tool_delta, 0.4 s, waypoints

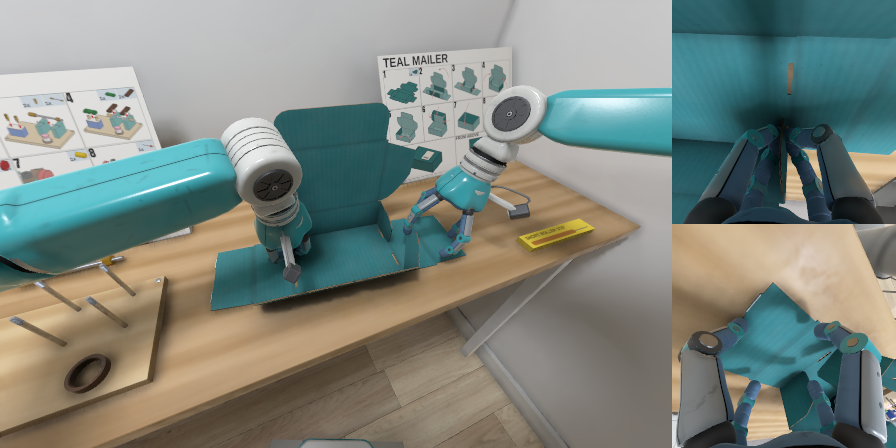R 177 319 320, -33 94 -7, -91 -34 -23, 93, tips 0 -57 122, 50 0 123, 0 50 123, -49 0 123. L -81 331 290, -1 96 29, -48 25 -84, 0, tips 0 7 119, 6 0 122, 0 -6 122, -9 0 123. Base. Head 1 43. Camera 1169, 0 68 73, 100 0 0

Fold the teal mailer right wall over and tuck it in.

R500508506498500500487t500517501i500500500m500500500r500500500 L501506512498501500499t500495498i484500490m500515491r516500491 B500500500 E500500
